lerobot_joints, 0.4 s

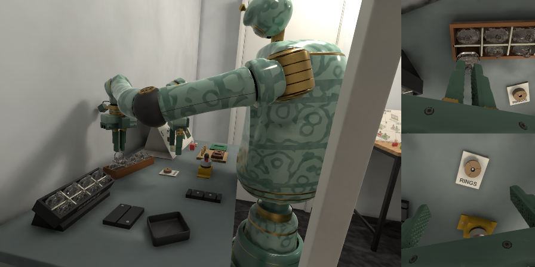R joints 80 11 -82 105 116 -122 104, 389 12 113, 1 -1 -100, 48 -87 1, 110. L joints 78 15 -68 70 108 -122 61, 569 94 108, 0 0 -100, -51 -86 0, 11. Torso joints 321. Base. Camera 158 784 343, 17 -96 -21, -98 -19 8
{"right_j1.pos": 79.8, "right_j2.pos": 11.2, "right_j3.pos": -82.4, "right_j4.pos": 104.9, "right_j5.pos": 115.7, "right_j6.pos": -122.0, "right_j7.pos": 104.4, "right_grip.pos": 100, "left_j1.pos": 77.8, "left_j2.pos": 14.6, "left_j3.pos": -67.8, "left_j4.pos": 69.7, "left_j5.pos": 107.8, "left_j6.pos": -122.0, "left_j7.pos": 60.7, "left_grip.pos": 10, "t1.pos": 321.2, "forward.pos": 0.0, "left.pos": 0.0, "turn_left.pos": 0.0}

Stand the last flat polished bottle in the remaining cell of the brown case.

{"right_j1.pos": 79.8, "right_j2.pos": 11.2, "right_j3.pos": -82.4, "right_j4.pos": 104.9, "right_j5.pos": 115.7, "right_j6.pos": -122.0, "right_j7.pos": 104.4, "right_grip.pos": 100, "left_j1.pos": 76.1, "left_j2.pos": 14.4, "left_j3.pos": -67.7, "left_j4.pos": 69.2, "left_j5.pos": 105.3, "left_j6.pos": -120.2, "left_j7.pos": 58.7, "left_grip.pos": 0, "t1.pos": 321.2, "forward.pos": 0.1, "left.pos": 0.1, "turn_left.pos": 0.0}
